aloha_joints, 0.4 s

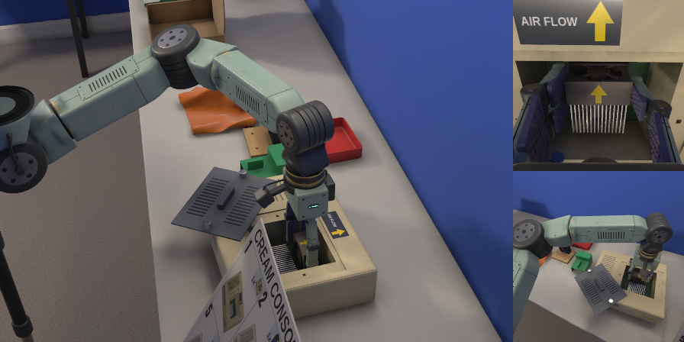R joints -17 108 88 88 73 92 106, 707 -266 847, 0 0 -100, 3 -100 0, 59. Torso joints 541. Camera 436 -1158 1706, 17 78 -60, 97 -24 -4
[-0.293, 1.879, 1.542, 1.543, 1.266, 1.607, 1.852, 0.49, 0.541]

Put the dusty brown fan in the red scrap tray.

[-0.290, 1.904, 1.518, 1.522, 1.243, 1.636, 1.862, 0.42, 0.541]
